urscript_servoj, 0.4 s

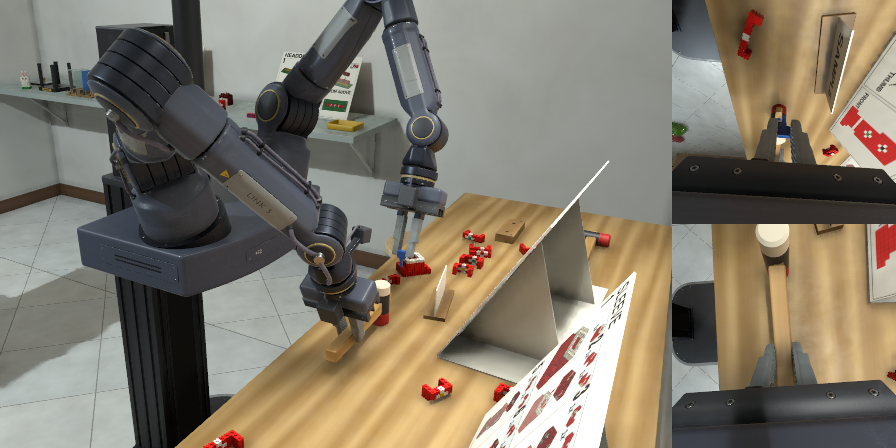R joints 36 49 32 113 -40 30 -68, 412 -156 45, 0 42 -91, 100 1 1, 19. L joints -13 39 -4 113 16 27 87, 417 45 115, 1 -42 -91, 100 2 1, 15. Torso joints 539. Base. Camera 812 -949 575, -44 82 -36, 88 48 1
servoj([0.6281, 0.8519, 0.5562, 1.9751, -0.6965, 0.5193, -1.1914]) # right
rq_move(211) # right
servoj([-0.2321, 0.6820, -0.0724, 1.9806, 0.2764, 0.4653, 1.5108]) # left
rq_move(221) # left
set_torso([0.539])
set_base([0.000, 0.000, 0.0000])

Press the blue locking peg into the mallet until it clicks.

servoj([0.6203, 0.8492, 0.5495, 1.9764, -0.7012, 0.5173, -1.1841]) # right
rq_move(252) # right
servoj([-0.2979, 0.7718, -0.0536, 1.9602, 0.3077, 0.3889, 1.5566]) # left
rq_move(254) # left
set_base([0.000, 0.000, -0.0003])
